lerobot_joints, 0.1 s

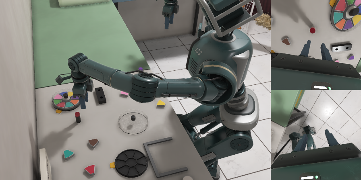R joints 139 83 -110 124 -68 111 -125, 305 -358 173, -1 0 -100, -20 -98 0, 60. L joints 115 39 -119 71 -67 84 -146, 560 297 99, 0 -1 -100, 15 -99 1, 36. Torso joints 255. Base. Camera 128 1138 938, 18 -74 -64, -97 -24 0
{"right_j1.pos": 139.3, "right_j2.pos": 83.2, "right_j3.pos": -110.1, "right_j4.pos": 123.6, "right_j5.pos": -68.3, "right_j6.pos": 111.1, "right_j7.pos": -125.0, "right_grip.pos": 55, "left_j1.pos": 114.9, "left_j2.pos": 39.3, "left_j3.pos": -119.3, "left_j4.pos": 70.8, "left_j5.pos": -67.2, "left_j6.pos": 84.4, "left_j7.pos": -146.1, "left_grip.pos": 32, "t1.pos": 255.3, "forward.pos": 0.0, "left.pos": 0.0, "turn_left.pos": 0.0}

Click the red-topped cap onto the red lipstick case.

{"right_j1.pos": 139.3, "right_j2.pos": 83.2, "right_j3.pos": -110.1, "right_j4.pos": 123.6, "right_j5.pos": -68.3, "right_j6.pos": 111.1, "right_j7.pos": -125.0, "right_grip.pos": 55, "left_j1.pos": 111.6, "left_j2.pos": 37.4, "left_j3.pos": -118.9, "left_j4.pos": 62.8, "left_j5.pos": -67.5, "left_j6.pos": 84.1, "left_j7.pos": -150.8, "left_grip.pos": 32, "t1.pos": 255.3, "forward.pos": -0.1, "left.pos": 0.0, "turn_left.pos": 0.0}
